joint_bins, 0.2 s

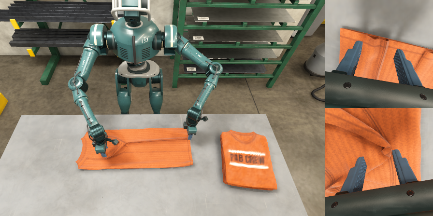R joints 70 18 -80 49 73 -79 -61, 602 -173 867, 2 1 -100, 100 2 2, 45. L joints 64 54 -84 86 76 -74 -57, 482 329 850, 0 0 -100, 100 1 0, 54. Torso joints 455. Base. Camera 1159 108 1974, -62 4 -79, 3 100 3

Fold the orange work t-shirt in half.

125 137 128 150 125 126 140 61 133 131 131 132 131 121 128 125 128 128 128 128
